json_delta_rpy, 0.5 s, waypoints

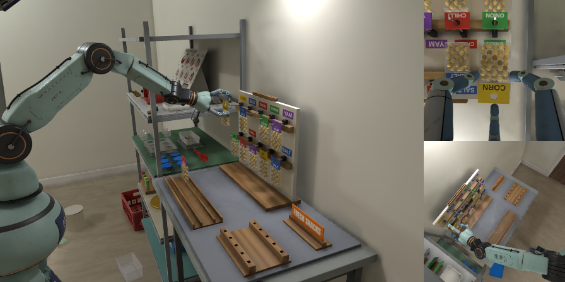R 799 210 323, 93 -1 -37, 20 87 46, 74, tips 0 -38 147, 32 19 146, -51 30 147. Base. Camera 224 -1073 636, 35 88 -31, 93 -38 -4

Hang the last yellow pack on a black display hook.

{"arm": {"position": {"x": 18.8, "y": 2.4, "z": -7.3}, "rotation": {"roll": -0.7, "pitch": 0.1, "yaw": -1.0}, "grip": 0.42, "thumb": {"thumb_x": 0.0, "thumb_y": 4.8, "thumb_z": -0.9}, "index": {"index_x": -4.5, "index_y": -6.2, "index_z": -1.7}, "middle": {"middle_x": 0.0, "middle_y": 0.1, "middle_z": -0.1}}}
